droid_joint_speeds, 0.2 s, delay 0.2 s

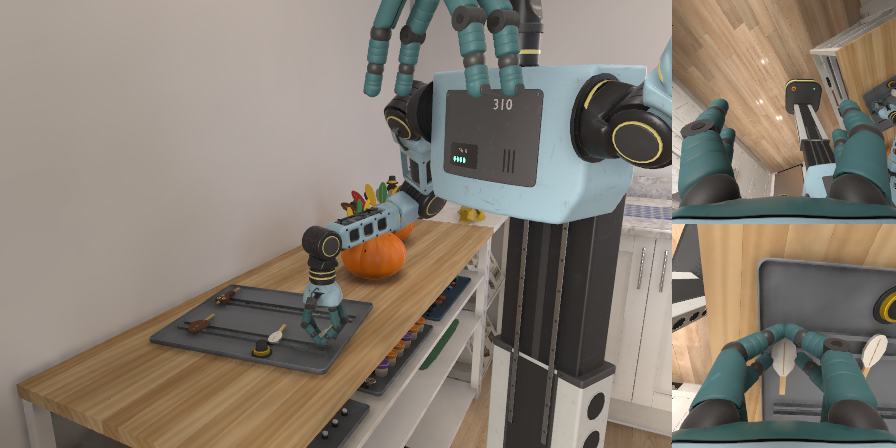R joints -40 25 9 121 25 -82 52, 230 -341 49, 0 0 -100, 68 -73 0, 0, tips 19 -4 130, 19 6 130, -19 19 131, -19 -19 130. L joints 150 39 -126 85 -48 102 -55, 449 239 594, 0 0 -100, 0 -100 0, 112, tips 19 66 131, 19 -66 131, -19 -66 131, -19 66 131. Torso joints 898. Base. Camera 762 583 587, -51 -82 -25, -85 53 -1

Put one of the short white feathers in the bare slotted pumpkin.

[-0.50, -0.08, 0.75, 0.29, 0.55, 0.10, -0.11, 1.00, 0.000, 0.000, 0.000, 0.000, 0.000, 0.000, 0.000, 0.000, 0.000, 0.000, 0.000, 0.000, 0.01, 0.01, 0.00, 0.01, 0.00, 0.00, 0.01, 0.00, 0.000, 0.000, 0.000, 0.000, 0.000, 0.000, 0.000, 0.000, 0.000, 0.000, 0.000, 0.000, 0.000, 0.000, 0.000, 0.00]
